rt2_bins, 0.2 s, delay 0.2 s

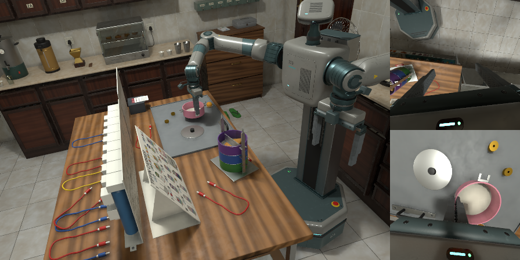R 532 -397 79, 0 0 -100, -14 -99 0, 3. L 506 500 306, 0 0 -100, 0 100 0, 128. Base. Camera 1219 963 915, -37 -76 -53, -86 49 -11

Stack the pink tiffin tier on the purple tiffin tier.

0 128 156 154 128 128 155 255 128 128 128 128 128 128 0 128 128 128
